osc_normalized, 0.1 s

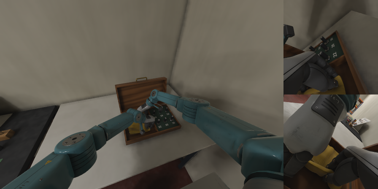R 556 -168 830, 0 0 -100, 11 99 0, 0, tips 14 36 125, 24 49 125, 6 50 125. L 461 -188 829, 0 0 -100, -29 96 0, 0, tips 14 -37 125, 24 -52 126, 7 -52 126. Base. Camera 127 -26 1440, 73 -23 -64, -31 -95 0

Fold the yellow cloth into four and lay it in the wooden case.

[0.000, 0.000, 0.000, 0.000, 0.000, 0.000, 0.71, 0.000, -0.038, 0.005, 0.002, 0.034, 0.000, -0.002, 0.036, 0.002, 0.000, 0.000, 0.000, 0.000, 0.000, 0.000, 0.69, -0.003, 0.042, 0.005, 0.001, -0.035, 0.003, 0.000, -0.035, 0.002, 0.000, 0.000, 0.000]
